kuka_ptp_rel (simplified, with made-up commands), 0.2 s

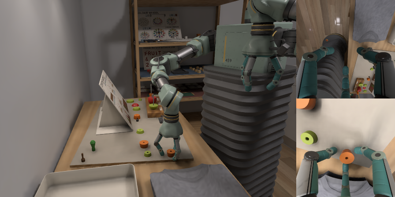R joints 73 4 -100 73 -130 89 83, 502 34 826, 1 0 -100, -80 60 -1, 50, tips 0 -33 146, 29 16 145, -28 16 146. L joints 96 58 -69 131 -121 136 36, 345 262 1141, 0 0 -100, 98 17 0, 66, tips 0 41 146, 36 -21 146, -35 -20 146. Torso joints 428. Base. Camera 947 644 1306, -47 -83 -30, -87 50 -3

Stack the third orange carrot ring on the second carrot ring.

R: PTP_REL {A1 -0.06, A2 -0.05, A3 -0.01, A4 -0.11, A5 0.00, A6 -0.04, A7 -0.04}
R: GRIP(32.5)
R: SET_thumb({thumb_x 0.0, thumb_y 3.9, thumb_z -1.1})
R: SET_index({index_x -4.0, index_y -2.1, index_z -2.2})
R: SET_middle({middle_x 4.0, middle_y -3.0, middle_z -2.0})
L: PTP_REL {A1 0.00, A2 -0.02, A3 -0.04, A4 -0.08, A5 -0.03, A6 -0.01, A7 -0.06}
